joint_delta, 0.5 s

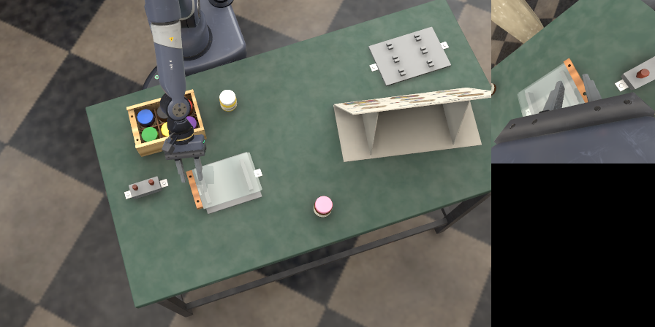R joints 16 28 107 -115 -6 -61, 556 -117 89, 67 -9 -73, -25 -96 -11, 38. Torso joints 480. Base. Camera 1105 -55 1652, -32 6 -94, 31 95 -5

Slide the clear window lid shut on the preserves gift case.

R520542416236390598500 B500500500
